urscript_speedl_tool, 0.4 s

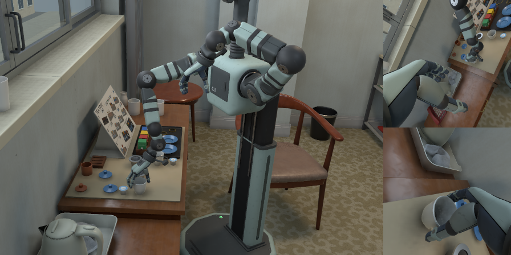R -196 999 1522, -1 100 0, -87 -1 -49, 76, tips 12 -5 105, 20 84 106, 5 84 105, -8 34 55. L 38 478 1351, 16 98 -6, 92 -17 -35, 70, tips 13 2 105, 17 -81 105, 3 -81 105, -11 -81 102. Base. Camera 1678, 2 42 91, 100 -4 0

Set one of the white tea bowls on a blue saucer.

speedl(in_tool([0.000, 0.000, 0.000, 0.00, 0.00, 0.00]), a=5) # right
rq_move(88) # right
set_thumb([0.000, 0.028, 0.000]) # right
set_index([0.000, -0.028, 0.000]) # right
set_middle([0.000, -0.023, 0.000]) # right
set_ring([0.000, 0.000, 0.000]) # right
speedl(in_tool([0.000, 0.000, 0.000, 0.00, 0.00, 0.00]), a=5) # left
rq_move(32) # left
set_thumb([0.000, 0.000, 0.000]) # left
set_index([0.000, 0.000, 0.000]) # left
set_middle([0.000, 0.000, 0.000]) # left
set_ring([0.000, 0.000, 0.000]) # left
set_base([0.000, 0.000, 0.000])
